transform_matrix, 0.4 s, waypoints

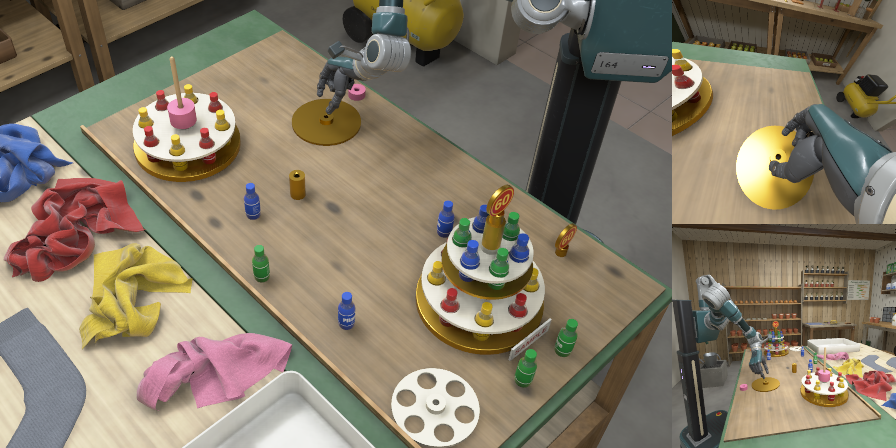R 64 -585 72, 19 -38 -90, -90 -43 0, 29, tips 15 16 124, 15 77 126, 6 44 74, -10 40 66, -21 39 60. Base. Camera 1447 -408 1193, -67 -8 -74, -11 99 0
matrix: 0.389 -0.902 0.186 0.064 -0.816 -0.431 -0.385 -0.585 0.427 -0.002 -0.904 0.072; gripper: 0.029; thumb: 0.015 0.016 0.124; index: 0.015 0.077 0.126; middle: 0.006 0.044 0.074; ring: -0.010 0.040 0.066; little: -0.021 0.039 0.060
base: 0.000 0.000 0.000

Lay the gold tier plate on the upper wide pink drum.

matrix: 0.368 -0.914 0.171 0.063 -0.829 -0.406 -0.385 -0.582 0.421 0.000 -0.907 0.044; thumb: 0.015 0.018 0.124; index: 0.015 0.076 0.126; ring: -0.010 0.040 0.065; little: -0.021 0.040 0.060
